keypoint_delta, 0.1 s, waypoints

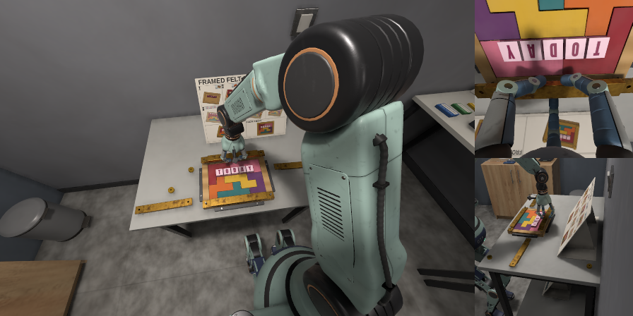R -19 600 380, -1 100 0, -91 -1 41, 33, tips 0 -23 146, 20 9 145, -26 15 147. Base. Camera 656, 0 85 53, 100 0 0

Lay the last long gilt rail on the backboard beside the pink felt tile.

R500520500486499507514499495t500504499i494503499m510492496 B500500500
